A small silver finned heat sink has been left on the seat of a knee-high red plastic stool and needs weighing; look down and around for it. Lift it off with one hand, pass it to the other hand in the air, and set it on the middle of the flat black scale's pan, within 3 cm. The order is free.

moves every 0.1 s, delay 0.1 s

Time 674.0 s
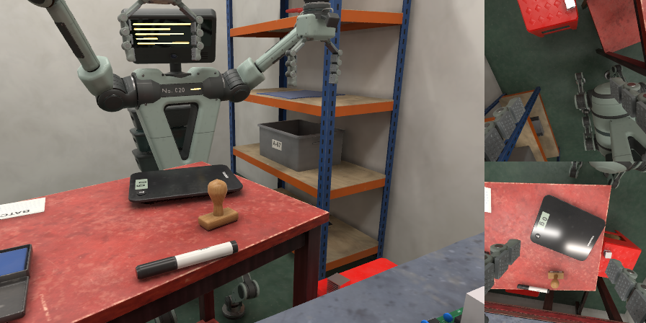C517 R462499426500600500589500545116e388455465 L545514472500600500411500454116e561468554

hold
L500503499
L500508496
L500517491499500499500
L500528486497499498500
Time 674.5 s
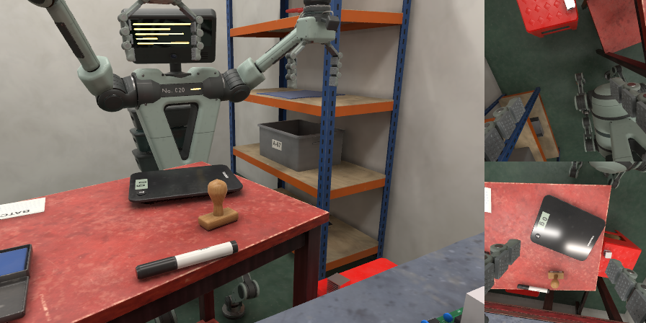C517 R462499426500600500589500545116e388455465 L545518470500600499411500454116e562469552

L500537482495498497500e504508493
L499543479494498497500e504508491
L499546477493498496500e504510489
L500547477493498496500e503511487
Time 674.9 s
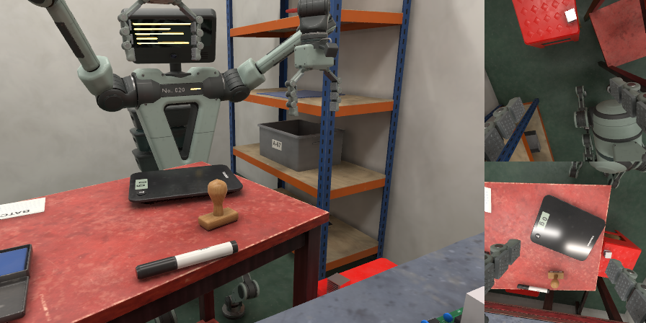C517 R462499426500600500589500545116e388455465 L544537461506599491413501451116e563473548

L500547477493497496500e502511485
L500546477493497496460e503514483
L499546477493498496460e504518482
L499546476492498496460e506524481
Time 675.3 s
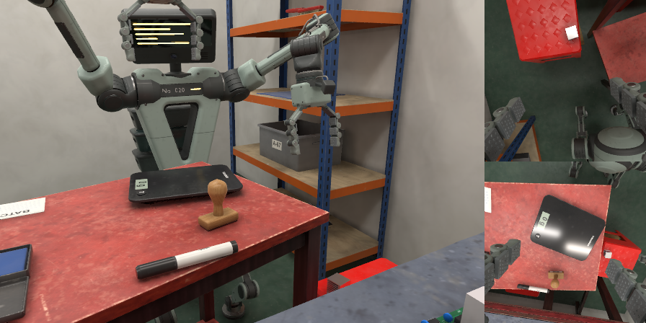C517 R462499426500600500589500545116e388455465 L544557451512598483415501448116e564480540

L500547476492498496500e506527480
L500547477492498496461e501523478
L501547477493497496500e501527478
L502546477493497496500e501532478
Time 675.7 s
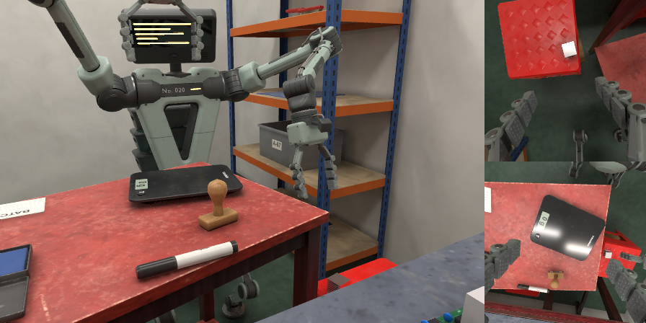C517 R462499426500600500589500545116e388455465 L544581439520594473417501444072e565491530

L503547477492498496500e498528479
L505546478492498496500e497530480
L507543480494498496500e499535484
L508538482496499498500e498533486
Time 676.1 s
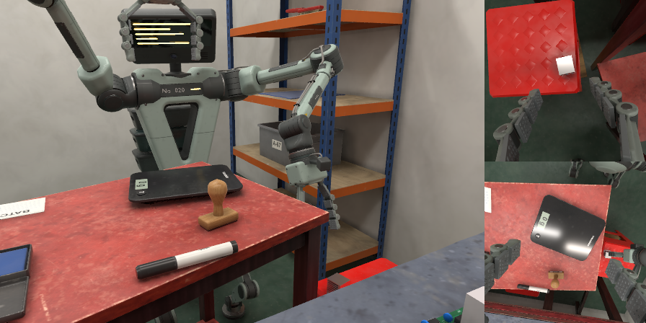C517 R462499426500600500589500545116e388455465 L546598431525590465419500442072e564505520

L507529487497499499500
L505518492
L503509496
hold
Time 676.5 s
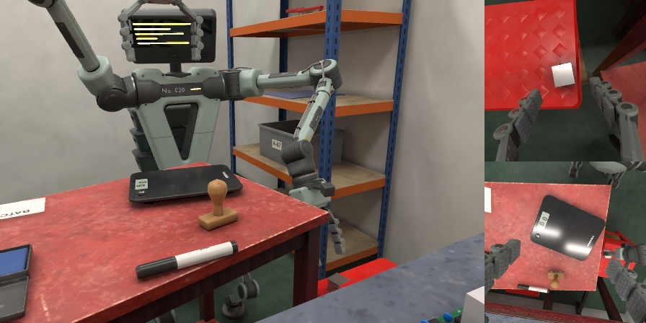C517 R462499426500600500589500545116e388455465 L548608427526589463419500441072e563512517

hold
hold
hold
L502504498
L503510496
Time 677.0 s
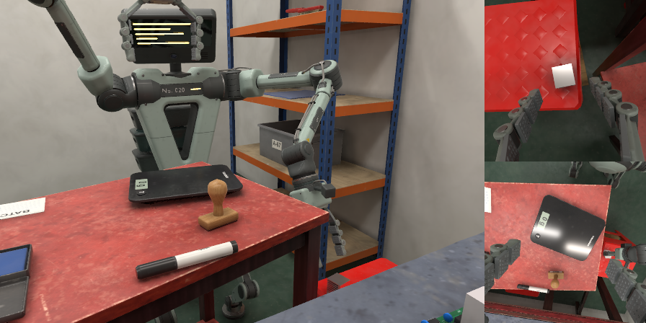C517 R462499426500600500589500545116e388455465 L549609426526589463419500441072e563513517

L505518493500501500500
L507524491
L507524491
L506520492e494512492
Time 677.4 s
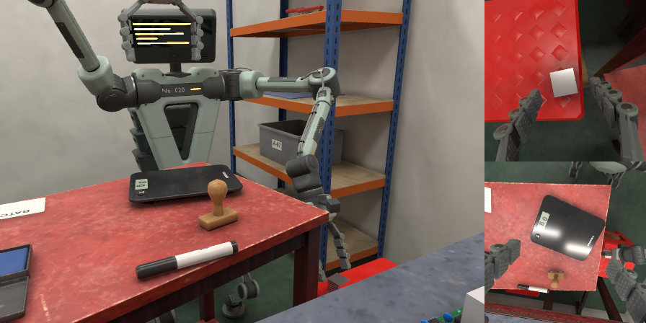C517 R462499426500600500589500545116e388455465 L551619422526589463419500442072e561520514

L505514495e495507494
L503510497
hold
L500501499
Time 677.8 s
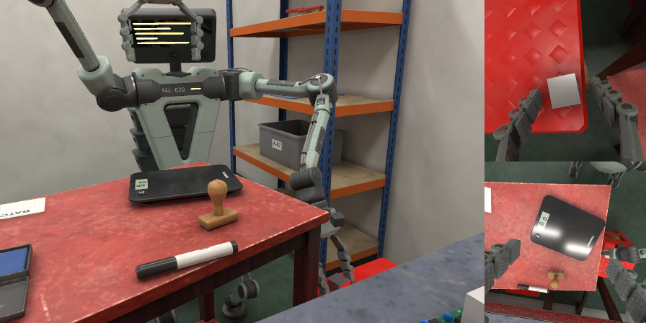C517 R462499426500600500589500545116e388455465 L552622421526589463419500442072e559522512

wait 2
L501500500500500500460
L501500500500500500460
L500500500500500500460
hold
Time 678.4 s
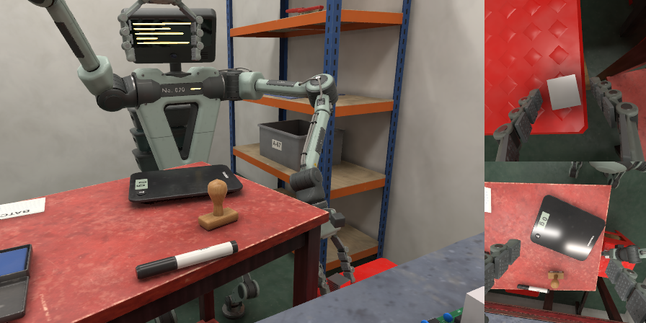C517 R462499426500600500589500545116e388455465 L552622421526589463419499442072e559523512

hold
L500500500500500500460
L500500500500500500466
hold
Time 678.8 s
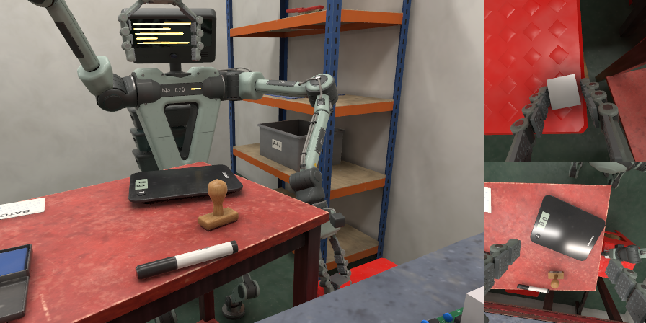C517 R462499426500600500589500545116e388455465 L552622421526589463419499442036e559523512

hold
hold
L500499500
R502500499501501499500 L500495500
